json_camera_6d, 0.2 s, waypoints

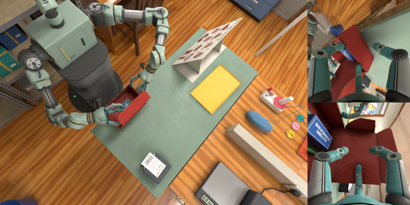R -168 52 930, 96 -18 23, 26 20 -94, 59, tips 0 -38 147, 33 19 146, -33 19 147. L -92 -86 1056, -48 64 60, 49 -37 79, 77, tips 0 47 147, 41 -24 147, -40 -23 146. Base. Camera 1919, 10 -29 -95
{"right": {"position": [-0.168, 0.052, 0.930], "rotation": [-0.120, -0.963, -0.241, 0.261, 0.203, -0.944], "gripper": 0.059, "thumb": [0.000, -0.038, 0.147], "index": [0.033, 0.019, 0.146], "middle": [-0.033, 0.019, 0.147]}, "left": {"position": [-0.092, -0.086, 1.056], "rotation": [-0.728, -0.671, 0.140, 0.493, -0.370, 0.787], "gripper": 0.077, "thumb": [0.000, 0.047, 0.147], "index": [0.041, -0.024, 0.147], "middle": [-0.040, -0.023, 0.146]}, "base": [0.000, 0.000, 0.000]}

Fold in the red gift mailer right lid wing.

{"right": {"position": [-0.168, 0.053, 0.931], "rotation": [-0.120, -0.963, -0.241, 0.263, 0.203, -0.943], "gripper": 0.061, "thumb": [0.000, -0.038, 0.147], "index": [0.033, 0.019, 0.146], "middle": [-0.036, 0.021, 0.147]}, "left": {"position": [-0.094, -0.082, 1.072], "rotation": [-0.726, -0.675, 0.130, 0.505, -0.396, 0.767], "gripper": 0.074, "thumb": [0.000, 0.046, 0.147], "index": [0.041, -0.008, 0.146], "middle": [-0.044, -0.015, 0.147]}, "base": [0.000, 0.000, 0.000]}
